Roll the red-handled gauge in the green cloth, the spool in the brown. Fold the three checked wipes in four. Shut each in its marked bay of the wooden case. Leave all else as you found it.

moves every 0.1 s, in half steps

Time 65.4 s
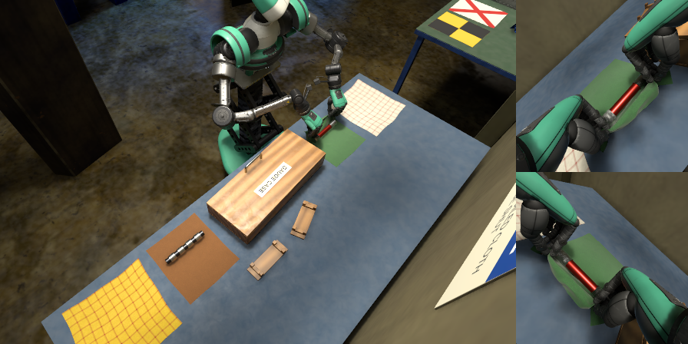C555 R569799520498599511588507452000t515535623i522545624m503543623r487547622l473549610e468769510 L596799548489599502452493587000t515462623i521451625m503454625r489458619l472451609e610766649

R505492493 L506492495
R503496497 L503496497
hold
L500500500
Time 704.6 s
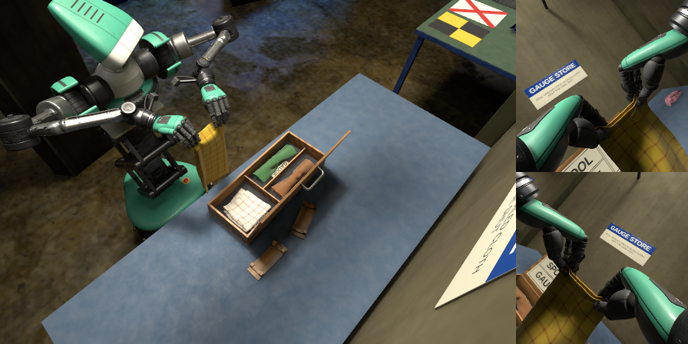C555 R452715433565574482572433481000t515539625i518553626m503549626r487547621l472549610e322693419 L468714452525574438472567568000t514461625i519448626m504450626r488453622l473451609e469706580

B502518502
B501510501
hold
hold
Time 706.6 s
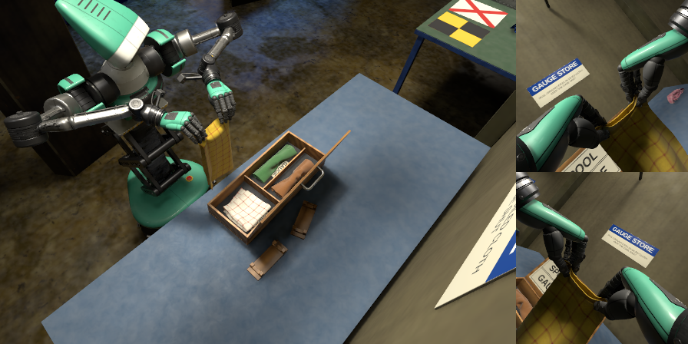C555 R456715437565574482572433481000t515539625i518553626m503549626r487547621l472549610e326694423 L472714455526574438471567568000t514461625i519448626m504450626r488453622l473451609e472706584

hold
hold
hold
hold
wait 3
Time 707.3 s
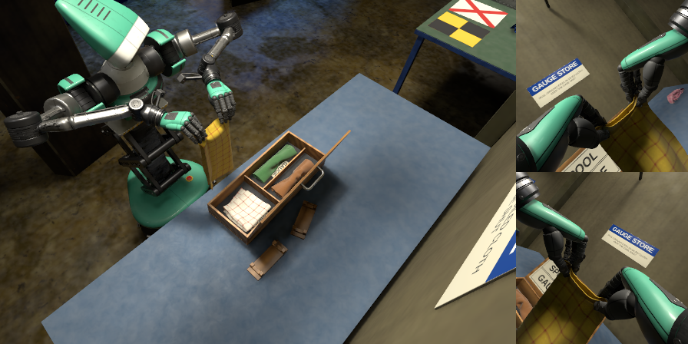C555 R456715437565574482572433481000t515539625i518553626m503549626r487547621l472549610e326694423 L472714455526574438471567568000t514461625i519448626m504450626r488453622l473451609e472706584

hold
R499498498
R502498496 L503498497
R507498492 L509498492
R515500483 L517500483
R522500477 L524500476
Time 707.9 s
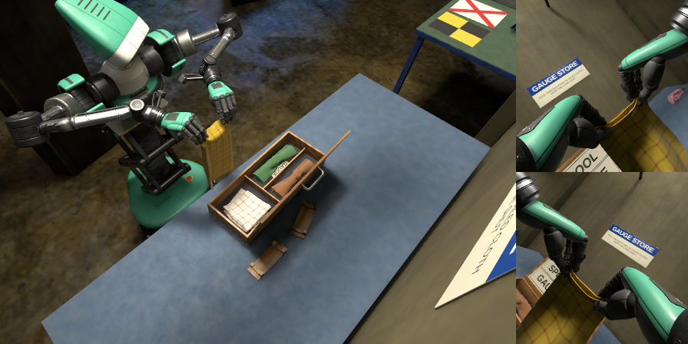C555 R457715435565574482572433481000t515539625i518553626m503549626r487547621l472549610e328694423 L474714454526574438471567568000t514461625i519448626m504450626r488453622l473451609e473706583

R529500469 L532502469
R534502465 L536502465
R535504464500502500500e528494503 L536504465
R533504468e528496503 L533506468
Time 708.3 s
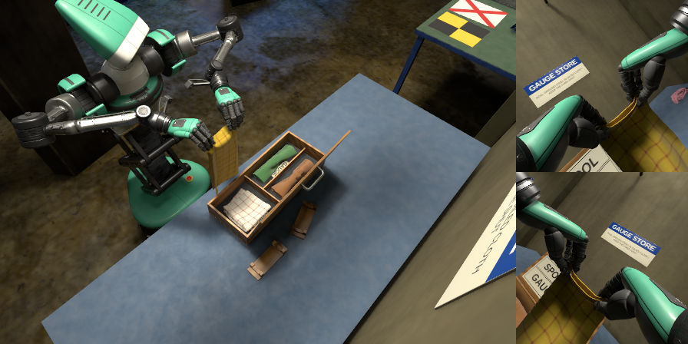C555 R464716429565574482572433481000t515539625i518553626m503549626r487547621l472549610e333694423 L480715447525574438471567569000t514461625i519448626m504450626r488453622l473451609e473706577

R525510474 L528512475
R521522481 L521522481
R514536486 L514536486e504512489
R510552490 L511552491
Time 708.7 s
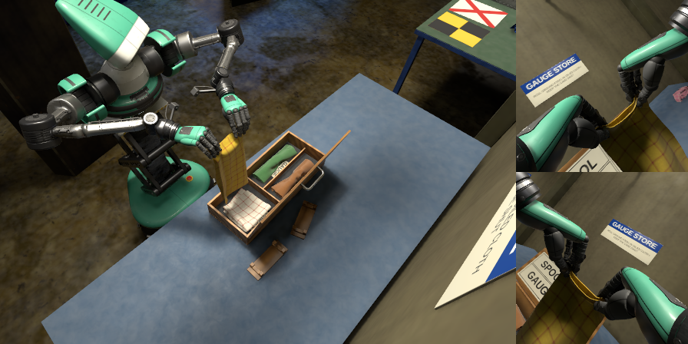C555 R469720424564574482572433480000t515539625i518553626m503549626r487547621l472549610e337696422 L485719443526574438471567569000t514461625i519448626m504450626r488453622l473451609e474708573

R499558498 L500558500
R494556505 L492556506
R497546503 L497548503
R509542492e511518494 L509542492
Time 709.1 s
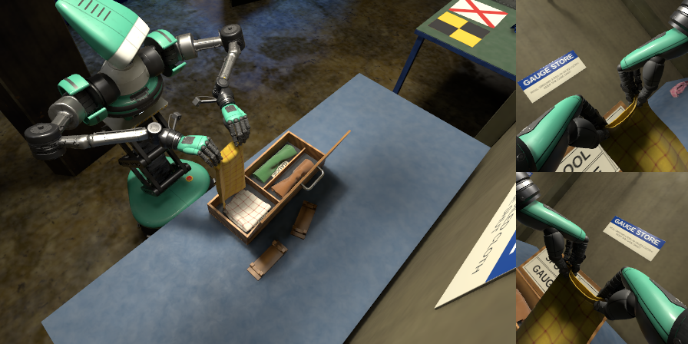C555 R469732424564574482572433480000t515539625i518553626m503549626r487547621l472549610e338704418 L485731443526574438471567568000t514461625i519448626m504450626r488453622l473451609e476714574

R525536477e523516497 L524538478
R535536470 L536536468
R536536468 L538536467
R535536470 L535536470
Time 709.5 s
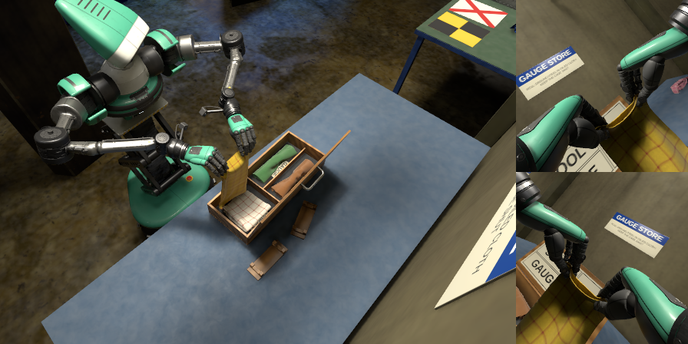C555 R475739419564574482572433480000t515539625i518553626m503549626r487547621l472549610e343708418 L491739437526574438471567569000t514461625i519448626m504450626r488453622l473451609e476718568

R531536472 L530534473
R530536473 L528536475
R528536475 L528538475
R530536473502500499500 L530538473e497516471
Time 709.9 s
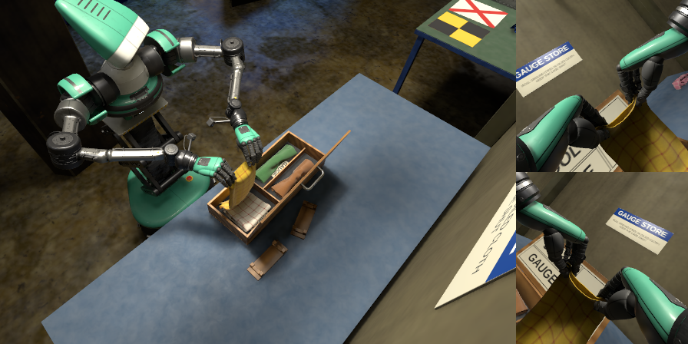C555 R481747413564574482572433480000t515539625i518553626m503549626r487547621l472549610e350714418 L497746432525574438471567569000t514461625i519448626m504450626r488453622l473451609e477723563

R529538472 L530538473e497518471
R528538475 L528538475
R528540475 L528540475500500500500
R530536476 L528536475
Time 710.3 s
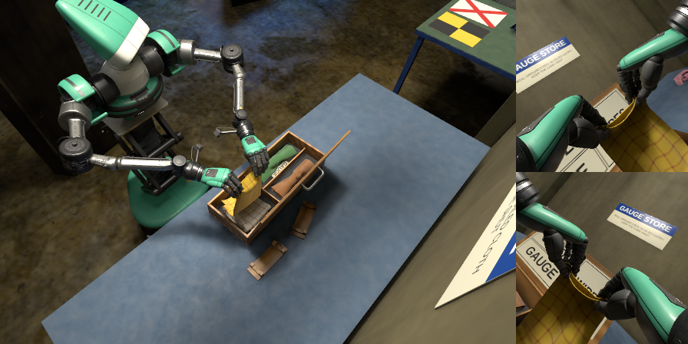C555 R487755408564574482572433480000t515539625i518553626m503549626r487547621l472549610e356721418 L503754426525574438471567569000t514461625i519448626m504450626r488453622l473451609e476727556

R528538475 L527538476
R527538476 L528540477
R527538476 L527540476
R527540476 L527540476
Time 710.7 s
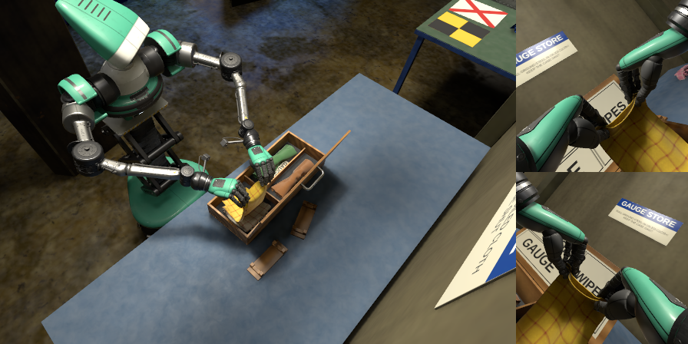C555 R493763403564574482572433480000t515539625i518553626m503549626r487547621l472549610e362728421 L509763421525574438472567569000t514461625i519448626m504450626r488453622l473451609e474733549

R525538477 L525538477
R523534481 L522534480
R519528485 L517528483
R513522487 L514522489
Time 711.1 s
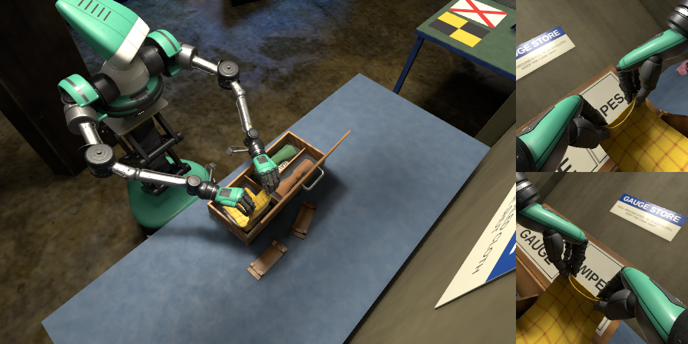C555 R498771398564574482572433480000t515539625i518553626m503549626r487547621l472549610e368735424 L514770417525574438472567569000t514461625i519448626m504450626r488453622l473451609e471738542

R508514491 L509514492
R505510496 L506508495
hold
hold
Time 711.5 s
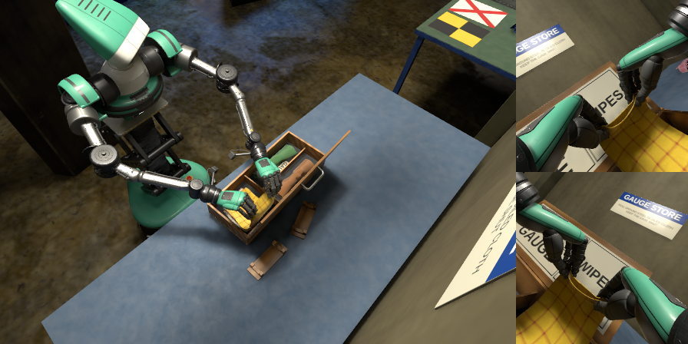C555 R499773397565574482572433480000t515539625i518553626m503549626r487547621l472549610e370738426 L516773415525574438472567569000t514461625i519448626m504450626r488453622l473451609e470740540

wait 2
R500500500
L498500501
R497502503501500502500 L497502503501502502500
R495504507501500504500 L495504504504502502500
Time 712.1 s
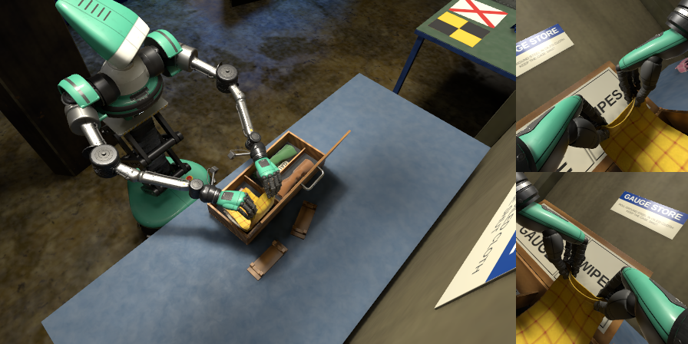C555 R499774397564575482572434480000t515539625i518553626m503549626r487547621l472549610e370738426 L515773416525575438472566569000t514461625i519448626m504450626r488453622l473451609e470740540

R492506509501498507500 L492506506507504502500
R489510512502498509500 L489510509510506502500
R484518515503498513500 L486516514511508504500
R481522521504498515500 L484520518514508504500
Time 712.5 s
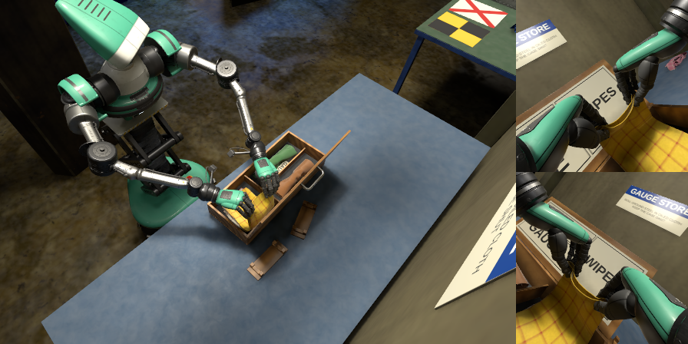C555 R496777400559580484577439480000t515539625i518552626m504549626r487547621l472549610e369733425 L513776418520579443473561575000t514461625i519448626m504450626r488453622l473451609e471734541

R478526523504498517500e503448500 L481526521517510505500
R476530527505498519500 L479528522518510506500
R474530529505500519500m501492496 L476530524519510505500
R473534530506500521500 L476532527519510505500
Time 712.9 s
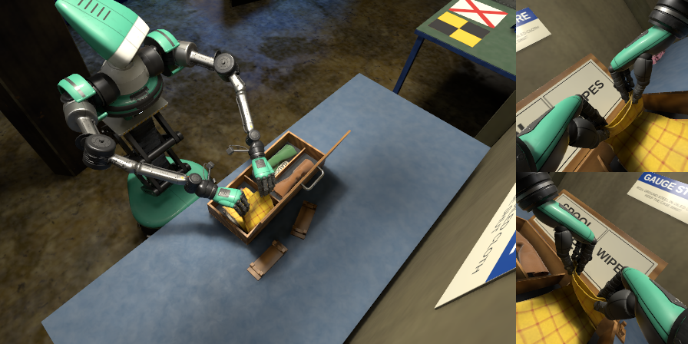C555 R491784406548587488584450478000t515539625i518552626m503549626r487547621l472549610e369724425 L508783423514587452477550583000t514461625i519448626m504450626r488453622l473451609e471725540

R474534531504500520500 L475532526519512505500
R474534531504500520500 L476534527519510505500
R474536531505500519500 L476536527521510504500
R475536530505500519500 L476536527521508504500
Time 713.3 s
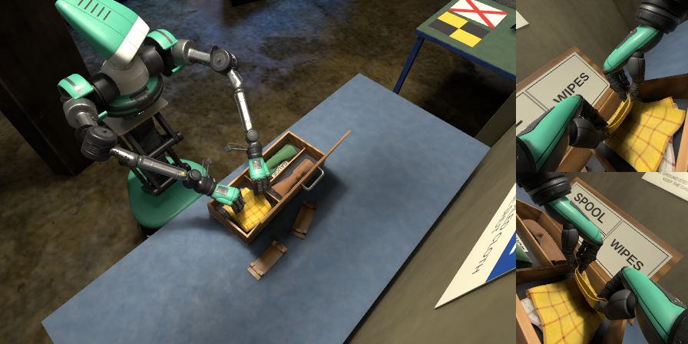C555 R485791412536593491590462477000t515539625i518553626m503549626r487547621l472549610e372716428 L503791429507593463482537591000t514461625i519448626m504450626r488453622l473451609e469717538

R476536527504500517500 L479534525518506503500
R479530525503500516500 L480530524515504503500
R482526519503500513500 L484526518511504501500
R487518516502500509500 L489520514508502501500
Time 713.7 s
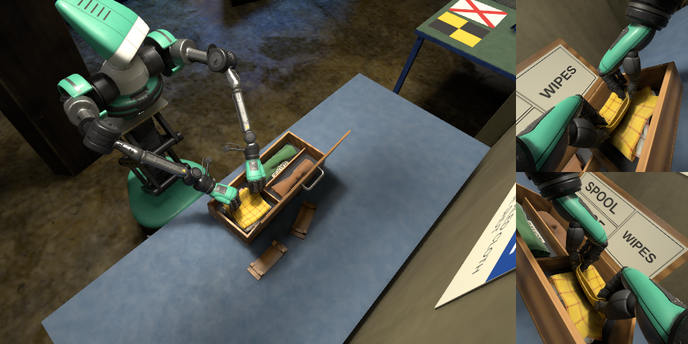C555 R481798417527596493593472476000t515539625i518553626m503549626r487547621l472549610e375711431 L499797433505596472484528594000t514461625i519448626m504450626r488453622l473451609e467714535

R490514510e503502500 L492514509506502501500
R494506505500500503500e500500500 L495506507
R496504501 L497502503503500500500
hold
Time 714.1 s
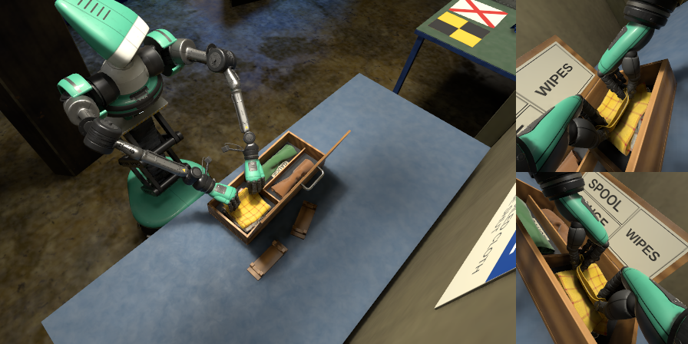C555 R480799418525596493593474476000t515539625i518553626m503549626r487547621l472549610e376711432 L498798434504597474484526595000t514461625i519448626m504450626r488453622l473451609e466713535

hold
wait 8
Lt503477491i500514495m500508496
Rt501516494i502491497m501498498r500504501l499504500 Lt503485494i501508497m500503497r500496500l499496501
Rt500501498i502505501m500509500r500511501l499512500 Lt502499498i502494500m500493499r499486501l499490501
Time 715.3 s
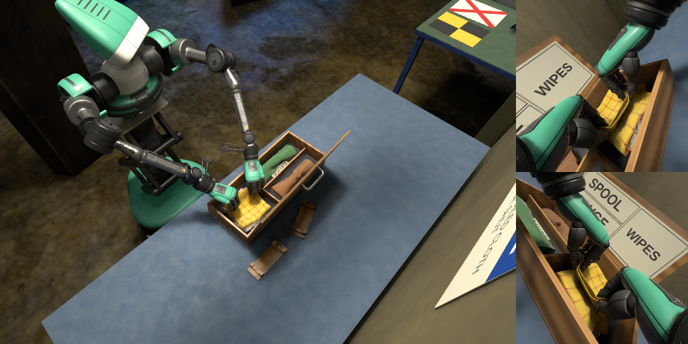C555 R480799418525597493593474476000t516539625i519553626m504550626r487549622l472551610e376711432 L498798434504597475484526595000t514462625i520449626m504450626r488451622l472449610e466713534

Rt500491499i503512499m501516499r500514501l499517500 Lt501509499i502488500m500484500r500484500l499484500
Rt499488499i501514499m500515499r500515500l500513500 Lt500511500i501486499m500487500r500489500l500486500
Rt499487500i501513499r501508499 Lt500512501i500488499m500490500r501492499l501493499
Rt500494500i500504500r500505499l501504500 Lt500505500i500495499m500497499l501495500
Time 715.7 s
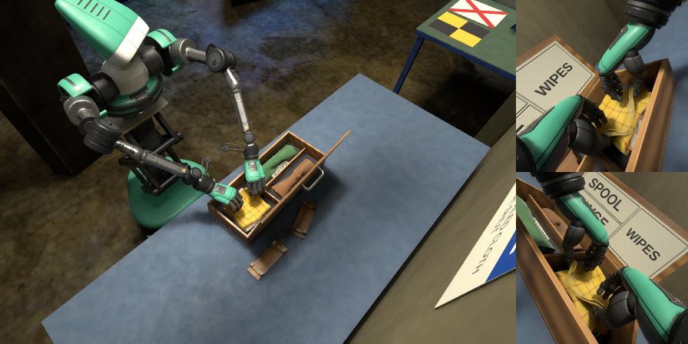C555 R480799418525597493593474476023t515528624i521567625m504565625r488564622l472565610e376711432 L498798435504597475484526595022t515472625i521434625m504435625r488436622l472435609e466713534

Rt500499500 Li500499500m500499500
Lr500499500l500498500
Rr500501500e495502497
L498500501
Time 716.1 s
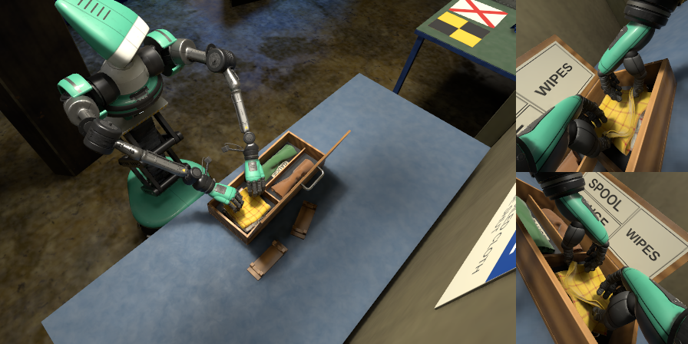C555 R480799418525597493593474476022t515528624i521566626m504566625r487566621l472568610e375711431 L498798434504597474484526595022t515472624i521434625m504435625r488434622l473432609e466713534

R497500503e492504493 L497500503
Re492504493 L497498503
R495500504 L497500503
R497500503e492506493 L497500503
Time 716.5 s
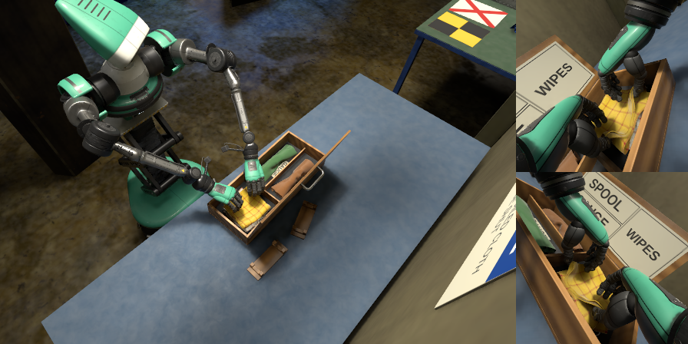C555 R479799419525597493593474476022t515528624i521566626m504566625r487566621l472568610e374712430 L497799435504597474484526595022t515472624i521434625m504435625r488434622l473432609e466713535

R497500503e491508492 L497500503
Re492506493 L497498503
R497500503 L497500503
Re493504495
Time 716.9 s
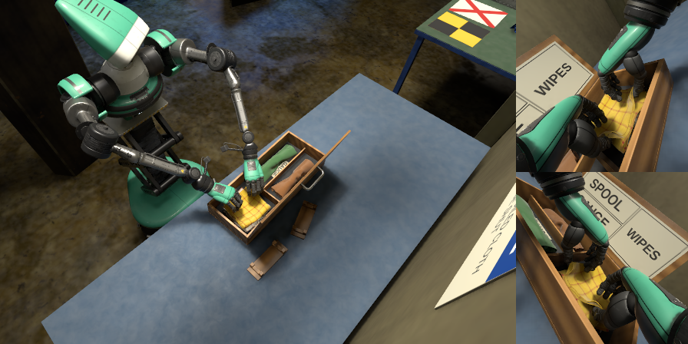C555 R479799419525597493593474476022t515528624i521566626m504566625r487566621l472568610e373714429 L497799435504597475484526595022t515472624i521434625m504435625r488434622l473432609e467713536

R498498501
hold
L498500501
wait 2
R498496504e496504495 L497496503
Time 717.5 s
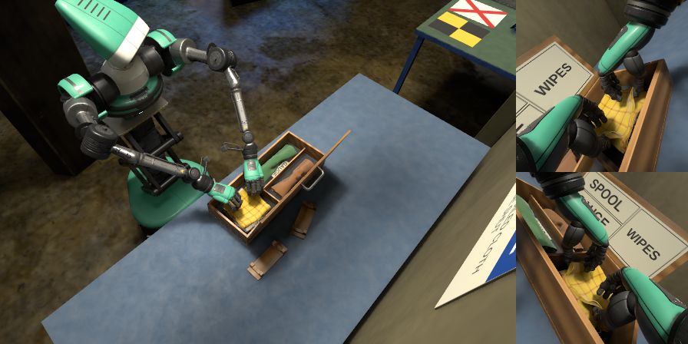C555 R479799419525597493593474476022t515528624i521566626m504566625r487566621l472568610e372714428 L497799435504597474484526595022t515472624i521434625m504435625r488434622l473432609e467712536

R494492505e490506490 L494494505499500498500
R489488509e477506485 L490488510497500500500
R486480511499500496500e473502483 L487480513497500500500
R483470517e465502479 L483470517494500499500
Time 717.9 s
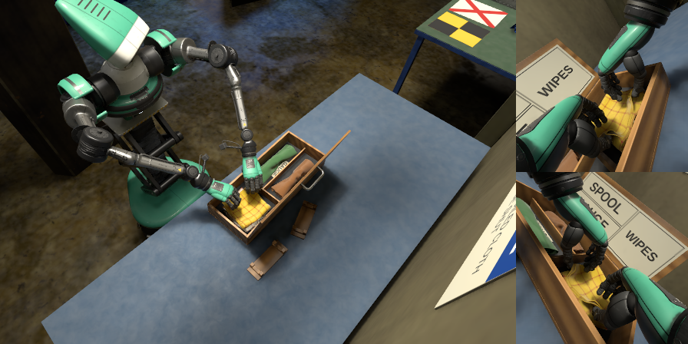C555 R477797421526596493593473476022t515528624i521566626m504566625r487566621l472568610e368715426 L495796437504596473484527595022t515472624i521434625m504435625r488434622l473432609e468711539

R483458517498500494500e460498479 L483458517
R482452512498500494500e459492481 L487450516494500499500
R485448507499500493500e470484488 L489448512494498499500
R489442499499500493500 L493444508493494498500
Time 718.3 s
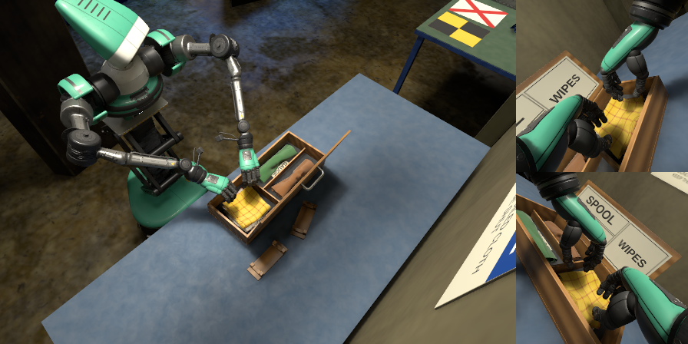C555 R474787423531595492592468476022t515528624i521566626m504566625r487566621l472568610e361713422 L492787440505595469483532593022t515472624i521434625m504435625r488434622l473432609e469705547

R490444498499500496500 L497444505494492499500
R493446495499500496500 L500444503494490499500
R495450494499500496500 L498450501494492499500
R495458491499500496500 L498460501494492499500
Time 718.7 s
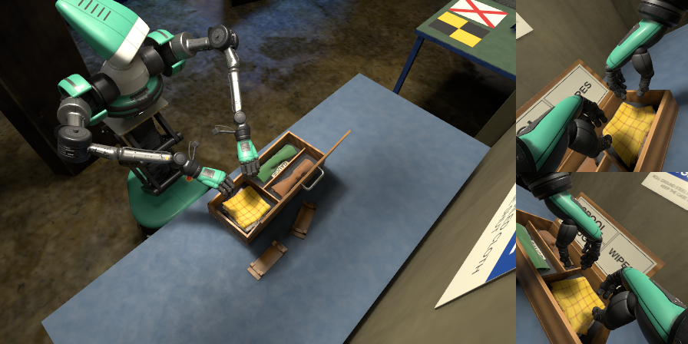C555 R472777422534594491591465476022t515528624i521566626m504566625r487566621l472568610e356708421 L492776440508593465478536591022t515472624i521434625m504435625r488434622l473432609e468699551

R497466493499500496500 L498466501
R498478494 L498478501499496498500
R500486497 L500484500
R500494497 L500494500
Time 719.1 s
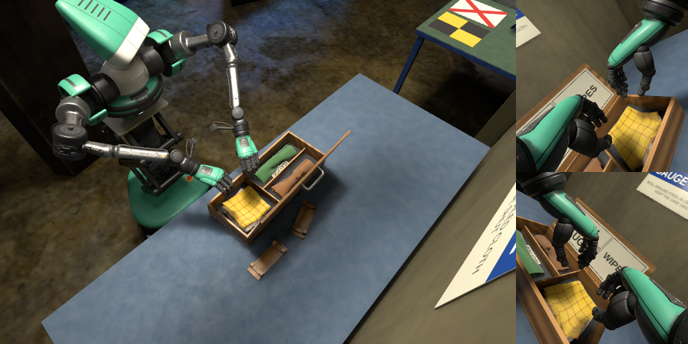C555 R472771421536593491590463477022t515528624i521566626m504566625r487566621l472568610e354706421 L491771440510593464476537589022t515472624i521434625m504435625r488434622l473432609e467696553

hold
hold
hold
R491496505499500498500t500496500i500503500m500503500r500503500l500504500 L495498509497498500500t500503500i500497500m500497500r500497500l500496500
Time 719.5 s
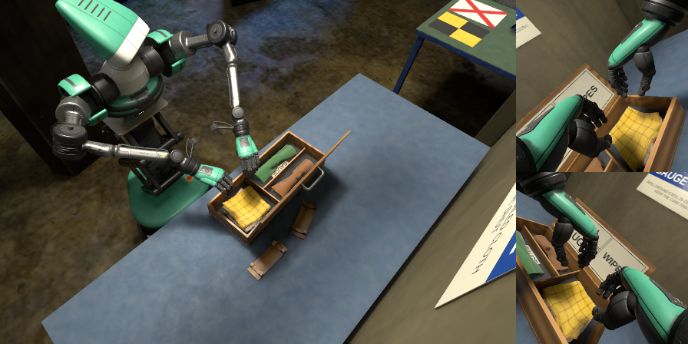C555 R472771421536593491590463477022t515528624i521566626m504566625r487566621l472568610e354706421 L492770440510593464476537589022t515472624i521434625m504435625r488434622l473432609e467696552

R481494508499500496500t500493500i500506500m500506500r500506500l500507500e477504490 L489496519494496499500t500507500i500494500m500493500r500494500l500493500e511506530
R462490513498502491500r500506500e455514482 L479490535492494499500m500494500e518514555
R447486520497504487500e441524478 L469486548489492496500
R430484525495506484500 L461486563485488494500e530550597
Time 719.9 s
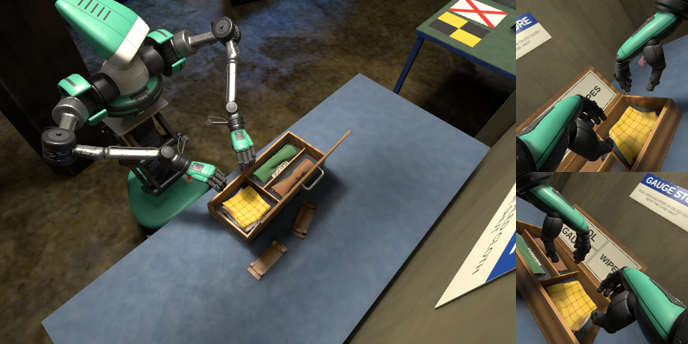C555 R464769424542590488587456476035t515522624i521571626m504572625r487572621l472574610e346709418 L487768448514590459472544585035t515478624i521428625m504428625r488428622l473426609e471699563

R425478528493506482500 L457480571482488494500e523556605
R420480528495506481500 L455482575482488494500e514562597
R423478529496504483500 L455480572482488494500e506562593
R429482527496504485500 L458484565485488494500
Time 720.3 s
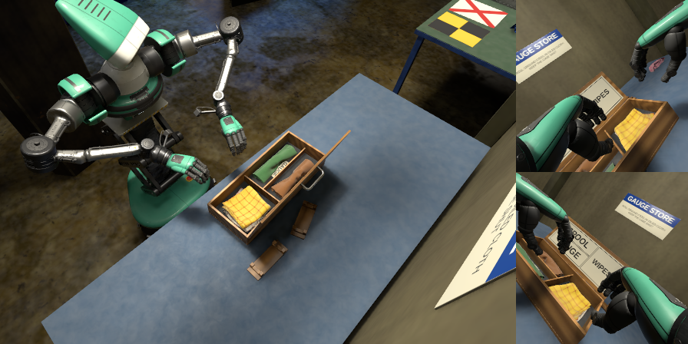C555 R448764429553583483579444474035t515522624i521572626m504572625r487572621l472575610e328716415 L478764462523583449467556576035t515478624i521428625m504428625r488428622l473425609e474711584

R438484522496504485500 L464486557486490496500
R456490515497502490500 L473492540490492498500
R472494510498502494500 L485496525493496498500
R488498504 L493500511
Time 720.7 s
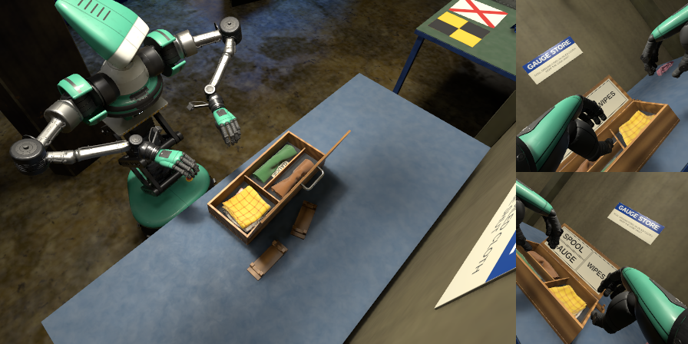C555 R440761432558579479574438474035t515522624i521572626m504572625r487572621l472575610e318720416 L473761470528578444465562570035t515478624i521428625m504428625r488428622l473425609e473717593

L500502503500500500500
L500500500
hold
hold
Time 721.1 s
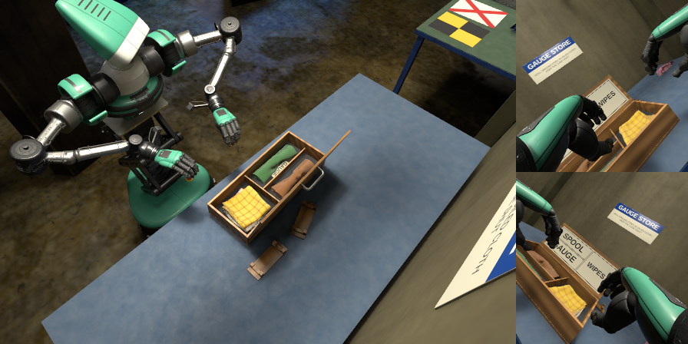C555 R440762432558579479574438474035t515522624i521572626m504572625r487572621l472575610e317720416 L473762470528579445465562570035t515478624i521428625m504428625r488428622l473425609e473717594

L500500500 B503496498
B508489494
B515480490
B520472486
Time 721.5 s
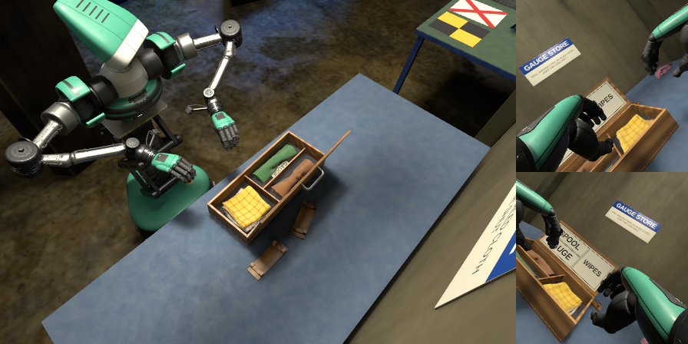C555 R438761425558579478574438473035t515522624i521572626m504572625r487572621l472575610e315720411 L472761462526578444466562571035t515478624i521428625m504428625r488428622l473425609e473717587

B526465482
B530458479
B534453476
B537448474
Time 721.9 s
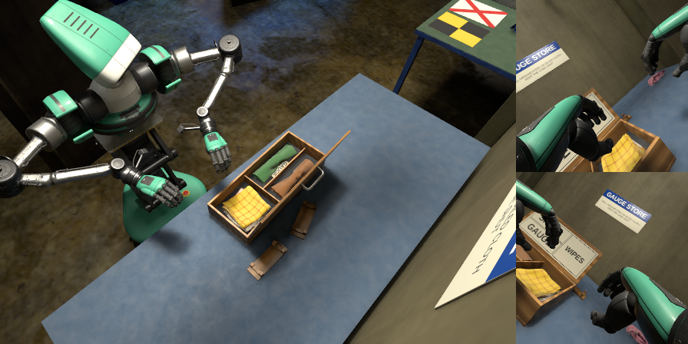C555 R428761398556579475572438468035t515522624i521572626m504572625r487572621l472575610e306720394 L464762433523579443471562573035t515478624i521428625m504428625r488428622l473425609e474717560

B539445472
B541442471
B541441471
B541441471
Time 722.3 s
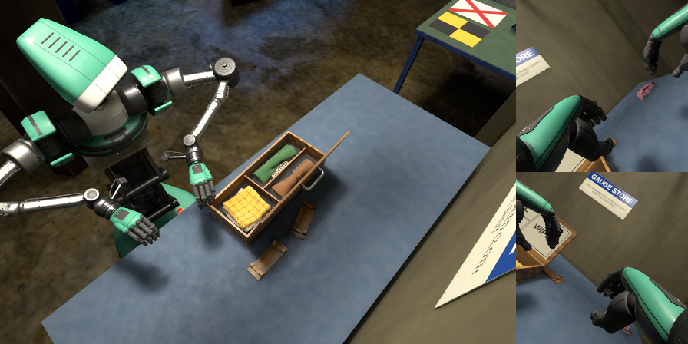C555 R413762363554579470569439462035t515522624i521572626m504572625r487572621l472575610e291720370 L452762395518579441477562575035t515478624i521428625m504428625r488428622l473425609e472717522

B539444472
B538448473
B535452476
B531457479
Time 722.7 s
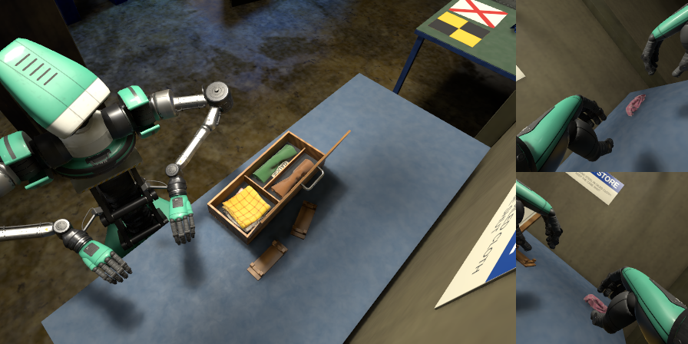C555 R397762334552579467566439457035t515522624i521572626m504572625r487572621l472575610e275720349 L438762362514579440482562577035t515478624i521428625m504428625r488428622l473425609e467717487

B526464482
B520471485
B515479489
B509488494
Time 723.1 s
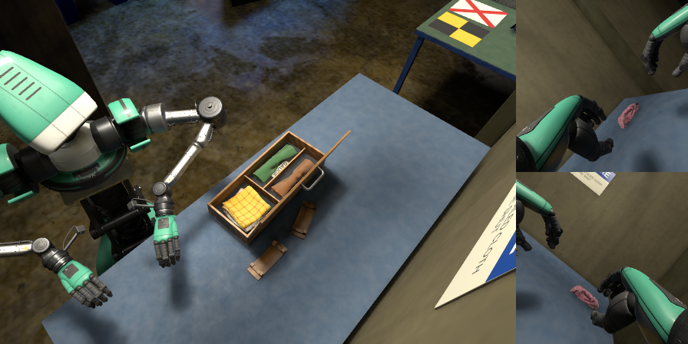C555 R387762319550579465564438454035t515522624i521572626m504572625r487572621l472575610e265720338 L429762346512579440485561577035t515478624i521428625m504428625r488428622l473425609e463717467

hold
hold
hold
hold
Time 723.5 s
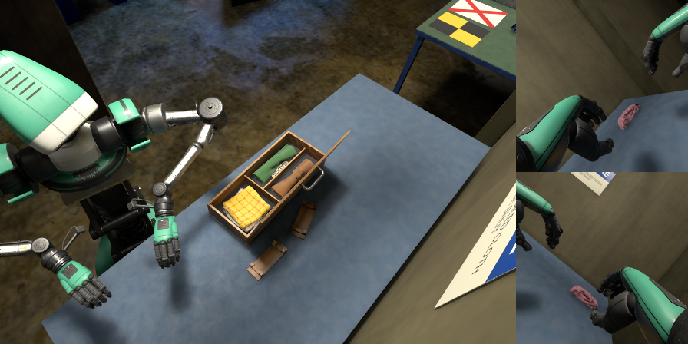C555 R387761319550579464564438455035t515522624i521572626m504572625r487572621l472575610e265720337 L430762346511579439485562577035t515478624i521428625m504428625r488428622l473425609e463717465

hold
hold
hold
hold
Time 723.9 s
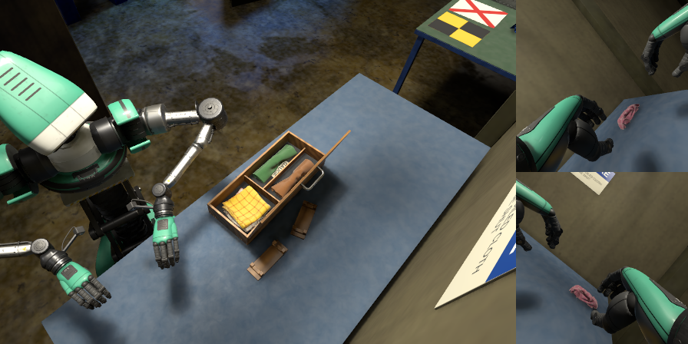C555 R387762319550579464564438455035t515522624i521572626m504572625r487572621l472575610e265720337 L430762346511579439485562577035t515478624i521428625m504428625r488428622l473425609e463717465

B500501497
B502504486
B504510469
B506516452
